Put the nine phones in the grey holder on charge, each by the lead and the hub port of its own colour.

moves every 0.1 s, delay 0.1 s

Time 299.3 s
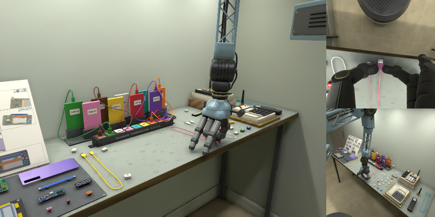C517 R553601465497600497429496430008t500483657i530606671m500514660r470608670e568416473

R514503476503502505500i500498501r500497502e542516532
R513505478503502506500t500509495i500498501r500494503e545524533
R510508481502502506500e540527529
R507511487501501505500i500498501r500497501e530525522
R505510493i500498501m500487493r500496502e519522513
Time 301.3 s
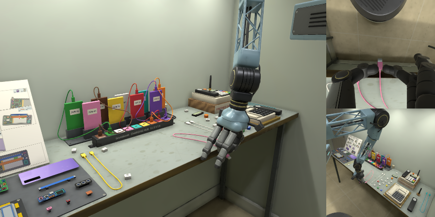C517 R561606450487599502427491432009t500483657i530598675m500515661r470597676e592431491

Rt500492500i500513492m500508499r500507496
Ri500519488r500518488
Ri500520487r500521487
R500499500501500500500i500514489r500517488
Ri500508493r500511491
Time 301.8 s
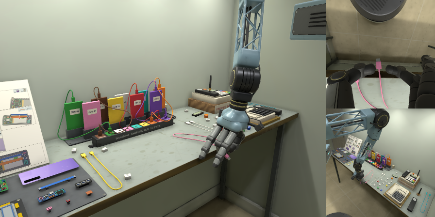C517 R561606450487599502427491432024t500475657i530612667m500523660r470608669e592430491

Ri500504496r500507494
Rt500500501
Ri500508493
Ri500505496
R500497500i500505496
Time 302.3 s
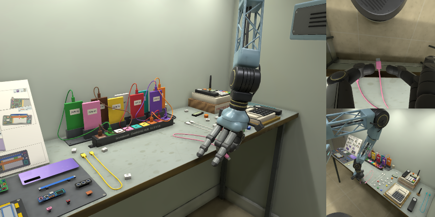C517 R561605450487599502427492432026t500474658i530619662m500524660r470625657e591430490

R500492500499500500500
R501488500497500498500
R500487501495500494500e475472481
R498487502493500492500e458467469
R496488503492500492500e449468461
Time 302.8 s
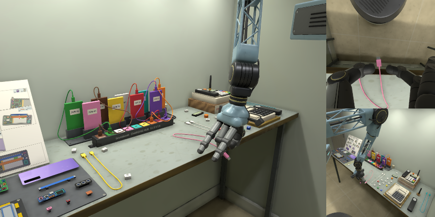C517 R562601450490600499427492432026t500474658i530623658m500524660r470625657e588424487

R496489503493501493500
R496490504495501494500
R497493503497500496500
hold
R501499500499500499500
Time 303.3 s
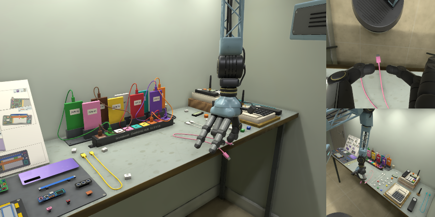C517 R560596452501599488426493434026t500474658i530623658m500524660r470625657e566411469

hold
hold
Rt500501505i500503497m500496502r500502499
Rt500505504
hold
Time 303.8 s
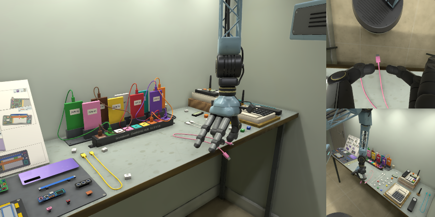C517 R560596452502599487426493434026t500474658i530623658m500524660r470625657e564411467

Rt500505502m500496502r500502498
Rm500496501
Rm500496501
Rt500500501m500496501
Rt500500501m500498501
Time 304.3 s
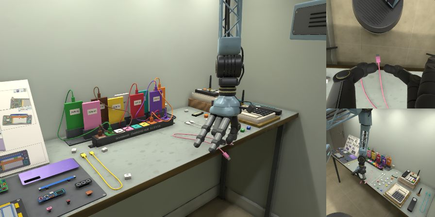C517 R560596452502599487426493434014t500480663i530623658m500517663r470628654e564411467

Rm500499502
Rt500500501m500501502
Rt500499501m500501502
Rm500502502
R500501501m500502502
R500507502496501498500t500500501m500502502
R498512504492503496500m500502502
R495516506488504494500m500502502
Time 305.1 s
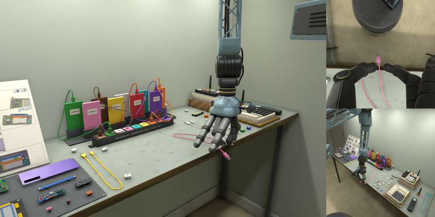C517 R560597452502599485425492434016t500479665i530623658m500518668r470628654e562412466

R494516508487504493500m500502502
R495514508491502494500m500502502e467530477
R496511506496501497500m500502502e481520487
R498507503t500499501m500502502e493511496
Rt500498502m500502502e499504500
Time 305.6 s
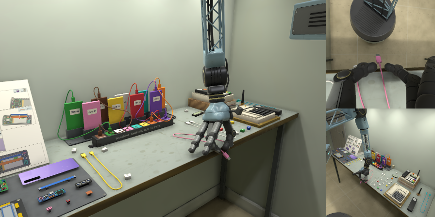C517 R558604455511594469421489440019t500479666i530623658m500521671r470628654e544425454

Rt500496504m500502502
R499500500t500495505m500502502
Rt500496505m500502502
Rt500496504m500503502
Rt500495504m500496501
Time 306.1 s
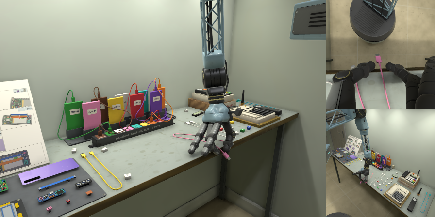C517 R558605455511594469421489440029t500472673i530623658m500525675r470628654e544425453

Rt500504503m500496501
Rt500504502m500496501
Rt500505502m500496501
Rt500506502m500496501
Rt500506501m500496501
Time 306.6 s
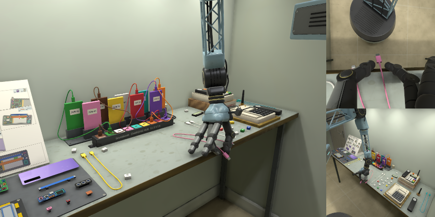C517 R558605455511595469421489440024t500473677i530623658m500520676r470628654e544425453

Rt500507501m500496501
Rt500509500m500496501
Rt500507499m500496500
Rm500495500
Rt500503499m500495499
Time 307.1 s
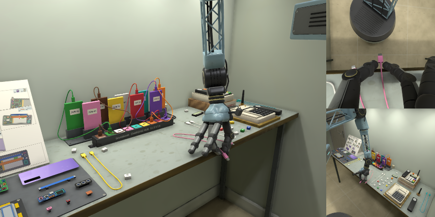C517 R558605455511594469421489440011t500481678i530623658m500515678r470628654e544425453

Rm500494499
Rm500494499
Rm500494499
Rm500498500
R500499500m500499499
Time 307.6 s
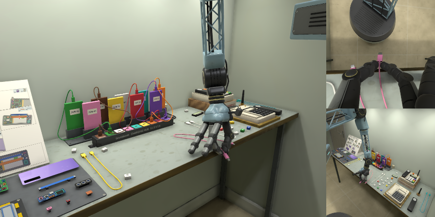C517 R558605455511594469421489440002t500482678i530623658m500508677r470628654e544425453

hold
R500499500t500503500
Rt500504500m500499499
Rt500505499
Rt500506499
